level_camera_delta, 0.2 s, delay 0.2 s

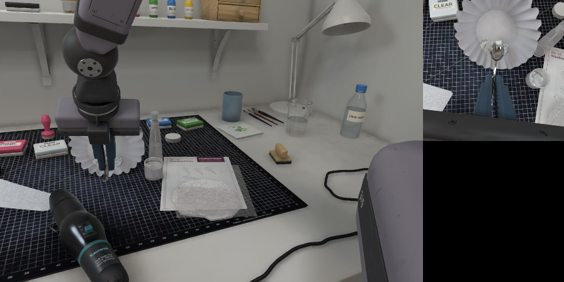R -200 297 547, -15 87 47, 97 4 23, 6. Camera 356, 2 40 92, 100 -5 0

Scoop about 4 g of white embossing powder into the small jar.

R521474488482519494494
